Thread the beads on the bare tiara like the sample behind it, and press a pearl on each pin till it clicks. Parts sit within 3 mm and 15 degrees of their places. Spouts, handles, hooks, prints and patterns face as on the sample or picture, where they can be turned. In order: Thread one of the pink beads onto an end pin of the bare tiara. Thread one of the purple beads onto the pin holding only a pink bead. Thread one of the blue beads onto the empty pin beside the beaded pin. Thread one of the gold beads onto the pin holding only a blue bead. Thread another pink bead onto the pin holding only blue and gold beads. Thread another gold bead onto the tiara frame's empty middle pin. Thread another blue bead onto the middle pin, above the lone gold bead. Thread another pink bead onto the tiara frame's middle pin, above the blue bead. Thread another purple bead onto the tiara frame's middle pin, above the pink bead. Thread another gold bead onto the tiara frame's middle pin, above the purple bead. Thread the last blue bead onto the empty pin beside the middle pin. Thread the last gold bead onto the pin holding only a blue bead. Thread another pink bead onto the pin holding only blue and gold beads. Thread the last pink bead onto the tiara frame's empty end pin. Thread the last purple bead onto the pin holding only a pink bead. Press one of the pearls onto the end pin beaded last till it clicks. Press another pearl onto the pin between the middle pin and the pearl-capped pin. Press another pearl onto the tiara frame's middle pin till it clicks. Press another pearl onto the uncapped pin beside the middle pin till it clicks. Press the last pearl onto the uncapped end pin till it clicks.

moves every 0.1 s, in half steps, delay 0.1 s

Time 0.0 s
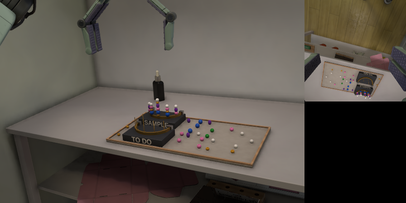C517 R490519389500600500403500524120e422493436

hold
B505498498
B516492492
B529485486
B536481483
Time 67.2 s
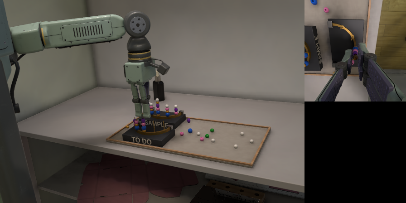C517 R490576473500600500454500411010e402519452

R500512500
R499512501
R499508501500500500505
R500504500
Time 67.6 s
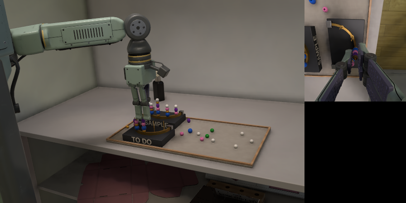C517 R489578474500600500454500411010e402520452

hold
hold
R500498500
R500488500
R500476500500500500505
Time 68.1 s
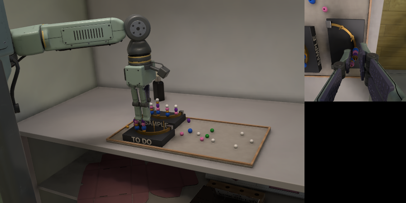C517 R490579473500600500454500411015e402520452

R501472501
R504476502500496500500
R518488505500482500500
R535496509500466500500
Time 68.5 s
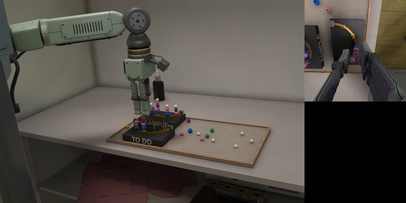C517 R490573474500600500455500411020e402518452

R554502516500446500500
R568510519500434500500
R580528523500424500500
R581550524500422500500
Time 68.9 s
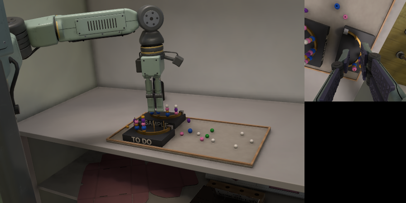C517 R503574477500600500496500400020e418517455

R577564522503426500500
R571570519503432500500
R553558514501448499500
R536544510501464499500
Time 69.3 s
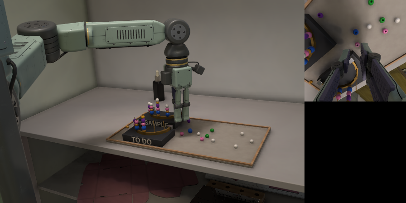C517 R519588482499600500547500412020e433522457

R517522507501482499500
hold
hold
hold
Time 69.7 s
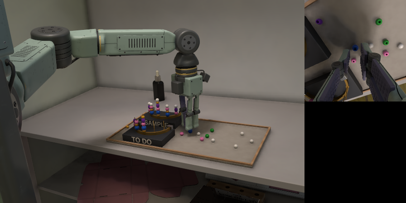C517 R522592483500600500557500418020e436524457

R500502500
R499504499
R499510499
R500514500
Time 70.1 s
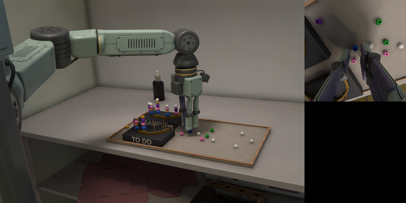C517 R522592483500600500557500418020e435524457

R500518500
R500518500
R500516500
R500510500500500500491
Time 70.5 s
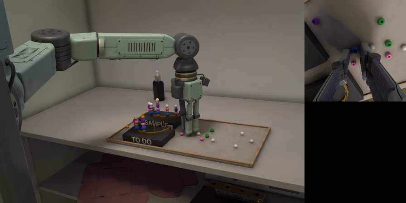C517 R522596483500600500557500418020e435526457

hold
hold
hold
R500498500
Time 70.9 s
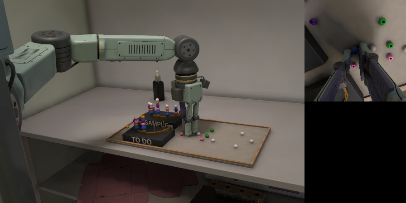C517 R522597483500600500557500418014e435526457

R500482500
R496464498500502500496
R481442493500512500500
R460430485500522500500e453468496
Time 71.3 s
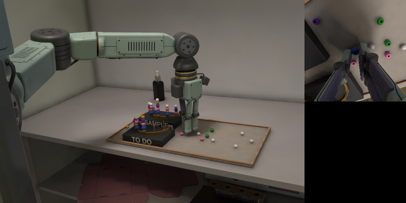C517 R521592482500600500555500417014e433522457

R436432477500536500500e431472495
R418446469499546501500
R411470467499550501500
R417490470499546501500
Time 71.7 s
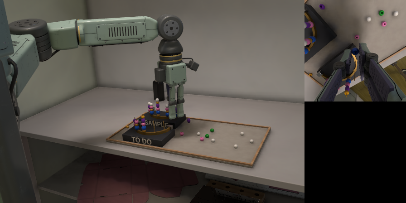C517 R509579478501600501534501406014e421518456

R436502477497536503500
R457506485497524503500
R479508492499514501500
R494508497
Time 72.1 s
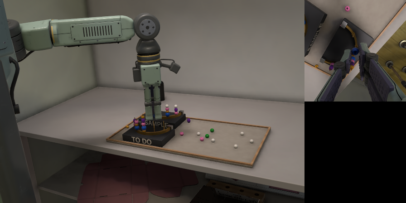C517 R495579473500600500508500400014e407518453

R500510500
R500512500
hold
R500504500
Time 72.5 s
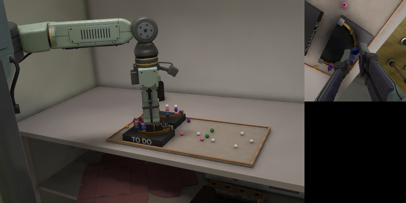C517 R494581472500600500506500400014e406519453

hold
hold
R500512500
R500524500
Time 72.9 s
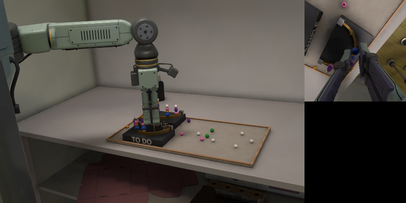C517 R494582472500600500506500400014e406519453

R500534500
R500536500
R500526500
R500514500500500500510
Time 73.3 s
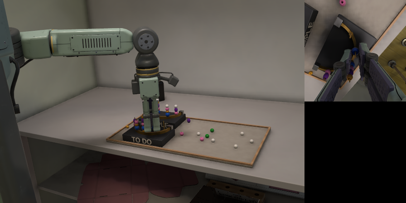C517 R494588472500600500506500400014e406522454

R500504500500500500505
hold
hold
R500496500
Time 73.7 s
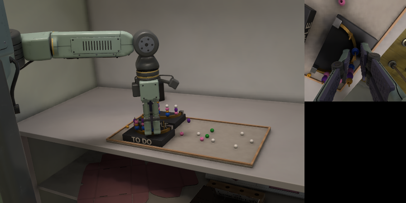C517 R494589472500600500506500400019e406523454

R500484500
R500466500
R499448501500498500500
R499436501500496500497
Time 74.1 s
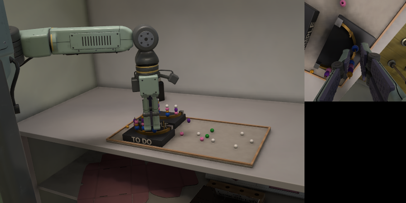C517 R494584472500600500506500400019e406521454

R494442505500486500500
R491458511500474500500
R488478519500460500500
R483492523500448500500
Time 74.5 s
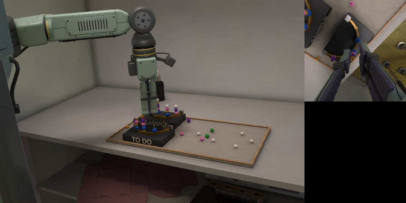C517 R492573475500600500524500403016e405514452

R479500530500434500500
R474502534500426500500
R471500537500418500500
R471500540500412500500
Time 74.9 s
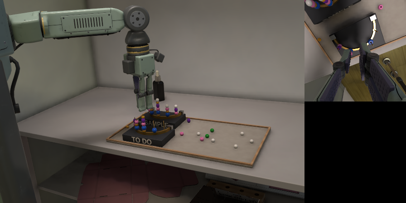C517 R488573481500600500564500424016e403512451

R470500541500406500500
R467500544500402500500
R467500544500402500500
R471500542503404500500e493492495
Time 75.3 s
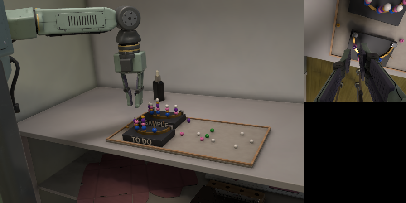C517 R481573490500600499599500484016e401509449

R471502540501408501500
R471506540500412500500
R471526537500418500500
R476546533500424500500
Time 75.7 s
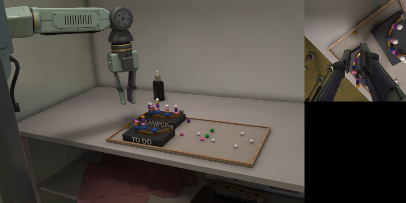C517 R474575499500600500584500555016e400508448

R479566527501436501500
R483572523501450501500
R488564516501464499500
R492544510501478499500
